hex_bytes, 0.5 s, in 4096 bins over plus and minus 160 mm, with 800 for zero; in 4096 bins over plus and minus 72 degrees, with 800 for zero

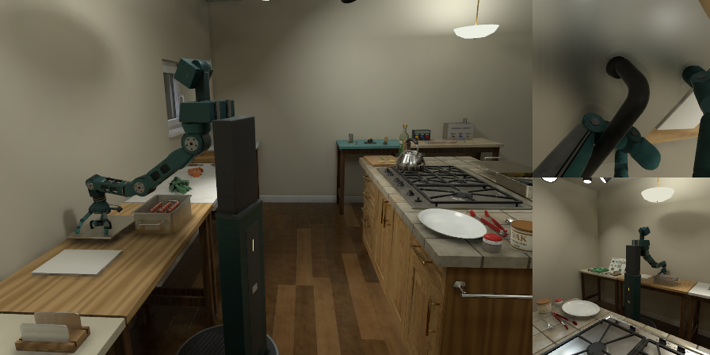R -844 655 1624, -5 89 -46, -10 -46 -88, 112, tips 0 27 101, 72 42 152, -72 42 152. Base. Camera 685, -1 24 97, 100 3 0

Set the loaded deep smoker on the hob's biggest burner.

7F883A76881A8038034968007CC7F37DB7F18178217E780E800800800
